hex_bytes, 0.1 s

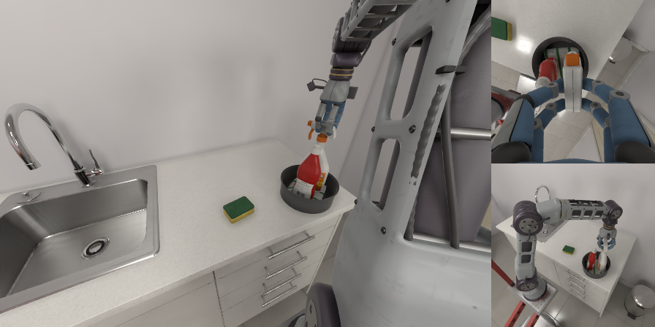R 269 222 554, 0 100 1, 63 -1 78, 17, tips 19 -16 145, 18 17 146, -18 16 146, -18 -17 146. Camera 488, 0 55 84, 100 0 0

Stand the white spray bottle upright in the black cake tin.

80380B814800800800FB580074086680090D8C080090D8C08006F38B3
